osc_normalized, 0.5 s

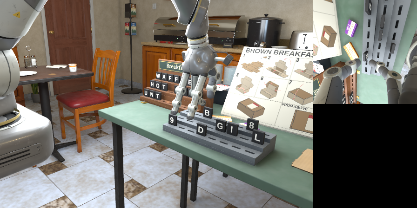R 634 -172 125, 34 -2 -94, -94 6 -34, 23, tips 0 -24 176, 30 125 157, 0 22 179, -30 125 157. Base. Camera -73 -571 340, 72 63 -29, 66 -75 1

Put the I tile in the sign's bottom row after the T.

[-0.206, -0.622, -0.070, 0.002, 0.018, 0.006, 0.70, 0.000, 0.000, 0.000, 0.000, 0.000, 0.000, 0.000, 0.000, 0.000, 0.000, 0.000, 0.000, 0.000, 0.000, 0.000]
